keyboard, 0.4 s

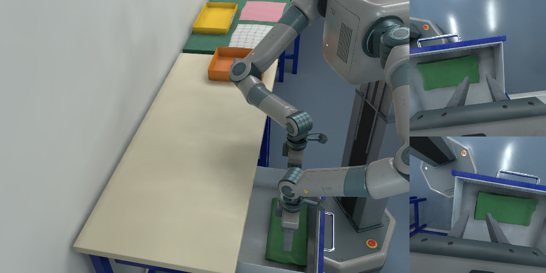R 250 1124 1067, 0 100 0, -22 0 -98, 50. L 192 1125 808, 0 100 0, -22 0 -98, 50. Base. Camera 1949, -4 64 76, 100 6 0

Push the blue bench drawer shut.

R> a12 r38 w23 q2 L> d29 w8 i3 q13 j1 x40
